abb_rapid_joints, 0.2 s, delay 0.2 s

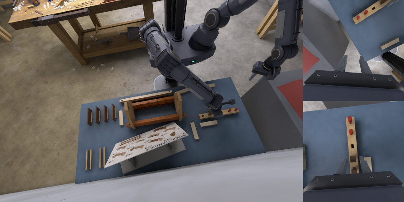R joints -12 79 21 66 -32 41 -48, 537 129 61, 0 34 -94, 100 0 0, 38. L joints 22 25 3 105 -28 47 -35, 422 359 191, 0 0 -100, -58 -82 0, 38. Torso joints 590. Base. Camera 794 -241 947, -43 -3 -90, 15 98 -10
T_ROB_R: MoveAbsJ [-12.3,78.6,20.8,66.1,-32.3,40.6,-47.7], vmax, fine, tool0;
T_ROB_R: g_MoveTo 37.9;
T_ROB_L: MoveAbsJ [22.2,25.1,3.2,104.9,-28.3,46.9,-35.5], vmax, fine, tool0;
T_ROB_L: g_MoveTo 37.8;
Set_torso [589.7];
Set_base [0.0,0.0,0.0];

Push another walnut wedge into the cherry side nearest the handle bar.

T_ROB_R: MoveAbsJ [-12.3,78.7,20.8,65.9,-32.2,40.8,-47.8], vmax, fine, tool0;
T_ROB_R: g_MoveTo 0.0;
